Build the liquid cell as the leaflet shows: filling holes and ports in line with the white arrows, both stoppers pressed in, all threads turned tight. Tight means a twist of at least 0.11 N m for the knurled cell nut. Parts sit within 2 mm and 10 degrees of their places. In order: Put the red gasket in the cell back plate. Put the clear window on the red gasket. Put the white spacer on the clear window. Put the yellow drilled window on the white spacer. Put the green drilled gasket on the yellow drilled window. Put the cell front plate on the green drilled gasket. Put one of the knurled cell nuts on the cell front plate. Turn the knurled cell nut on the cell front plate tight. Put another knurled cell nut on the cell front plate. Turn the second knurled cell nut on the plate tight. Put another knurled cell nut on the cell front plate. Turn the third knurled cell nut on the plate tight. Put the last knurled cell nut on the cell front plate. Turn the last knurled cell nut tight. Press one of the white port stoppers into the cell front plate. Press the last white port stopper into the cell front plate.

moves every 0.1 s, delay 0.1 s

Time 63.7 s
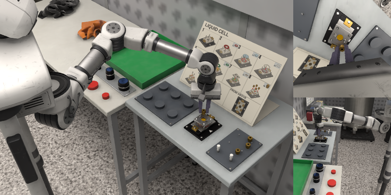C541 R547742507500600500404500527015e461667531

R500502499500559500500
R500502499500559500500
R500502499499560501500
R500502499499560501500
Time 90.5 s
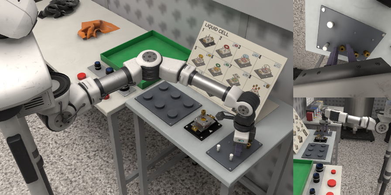C541 R575753463500600500527500596027e495682504

hold
R500500500500500500473
hold
hold
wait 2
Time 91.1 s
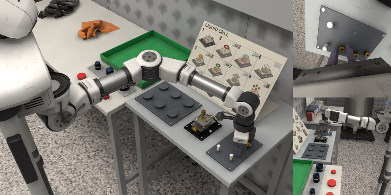C541 R575753463500600500527500596016e495682504

hold
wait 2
R500494500
R500486500
R500473500
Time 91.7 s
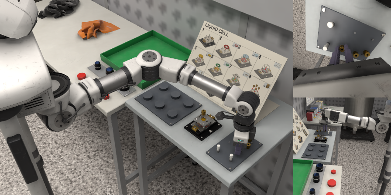C541 R575751463500600500527500596015e494681504

R499465500500498500500
R497466503500491500500
R494473508500483500500
R490483513500472500500
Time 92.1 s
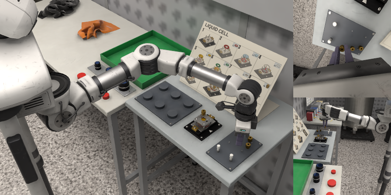C541 R573738464500600500516500599015e493674505

R486491516500464500500
R484497517500459500500
R484499518500457500500
R484500518500457501500
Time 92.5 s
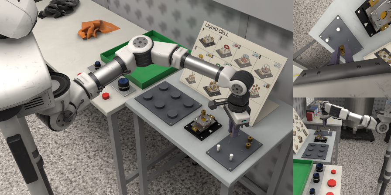C541 R567735471500600500462500593015e486669512

R484500519500457501500
R484500518500457500500
R484500518500457500500
R484500518500457500500
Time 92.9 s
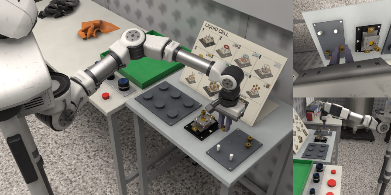C541 R561735478500600500417500555015e480665517

R484500518500456500500
R484500519500456500500
R484500518500457500500e482491512
R484500518500458501500
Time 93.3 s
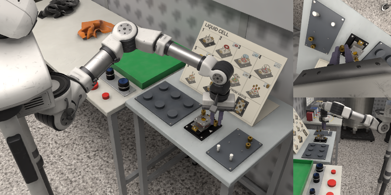C541 R554735485500600500400500498015e472661522

R485500517500459501500
R486500516500463500500
R488501513501469500500
R491505509500477500500
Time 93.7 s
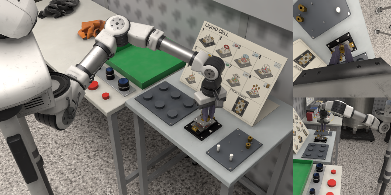C541 R548735491500600500414500448015e466657525

R495508506500485500500
R498510503500493500500
R499510501
hold
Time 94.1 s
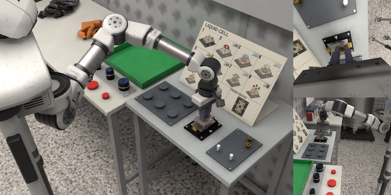C541 R547739493500600500422500437015e465657525

R500502500500500500500
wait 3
R500502500
R501504500
R501506500
